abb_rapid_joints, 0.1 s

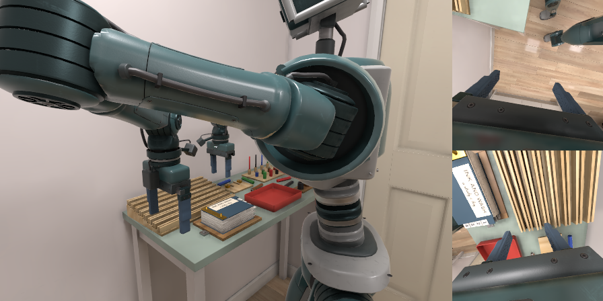R joints 97 76 -111 119 -96 76 -18, 368 -341 128, 0 -1 -100, 88 -47 0, 67. L joints 111 44 -116 130 94 -72 -37, 334 150 181, 0 0 -100, -87 49 0, 110. Torso joints 481. Base. Camera 62 627 452, 27 -93 -23, -96 -28 -1
T_ROB_R: MoveAbsJ [96.6,75.9,-111.4,119.1,-96.2,76.4,-18.1], vmax, fine, tool0;
T_ROB_R: g_MoveTo 67.2;
T_ROB_L: MoveAbsJ [111.1,43.6,-116.5,129.9,94.4,-71.6,-37.0], vmax, fine, tool0;
T_ROB_L: g_MoveTo 110.0;
Set_torso [480.7];
Set_base [0.0,0.0,0.0];

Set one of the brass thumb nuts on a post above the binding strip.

T_ROB_R: MoveAbsJ [95.5,81.2,-110.4,111.7,-95.3,76.5,-31.1], vmax, fine, tool0;
T_ROB_R: g_MoveTo 41.7;
T_ROB_L: MoveAbsJ [111.1,43.5,-116.5,129.9,94.4,-71.6,-37.0], vmax, fine, tool0;
Set_base [-0.2,0.1,0.0];
